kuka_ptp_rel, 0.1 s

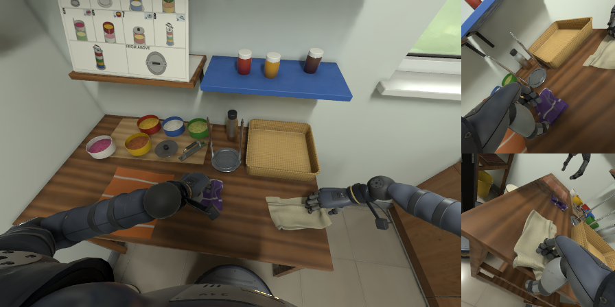R joints 53 62 -92 86 121 -46 -93, 420 -296 14, 0 1 -100, -1 100 1, 64, tips 15 8 124, 21 85 125, 4 88 125, -13 86 122, -28 88 109. L joints 18 46 -54 143 11 -88 57, 355 134 153, 0 0 -100, -98 20 0, 42, tips 15 -18 125, 21 -75 126, 4 -76 126, -13 -76 122, -27 -78 110. Torso joints 792. Base. Head 8 52. Camera 124 11 696, 61 9 -79, 14 -99 0

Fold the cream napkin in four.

R: PTP_REL {A1 -0.17, A2 0.19, A3 0.24, A4 -0.36, A5 0.30, A6 -0.36, A7 -0.57}
R: GRIP(64.1)
R: SET_index({index_x -0.1, index_y 1.0, index_z 0.0})
R: SET_middle({middle_x -0.4, middle_y 1.1, middle_z 0.6})
R: SET_little({little_x -0.1, little_y 1.0, little_z 0.0})
L: GRIP(42.2)
